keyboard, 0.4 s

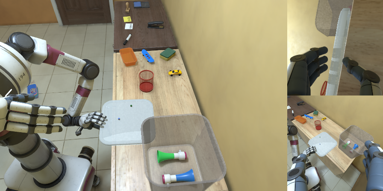R -256 388 313, 59 61 54, 76 -17 -63, 126, tips 0 -75 145, 23 74 147, 0 74 147, -23 74 147. L -220 893 613, 92 -28 -28, 27 96 -8, 33, tips 0 26 145, 23 -25 147, 0 -24 146, -23 -24 146. Camera 903, -1 74 67, 100 1 0

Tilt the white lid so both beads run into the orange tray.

L> x13 thumb 0 -7 -2 index 0 4 -1 middle 0 3 -1 ring 0 4 -1
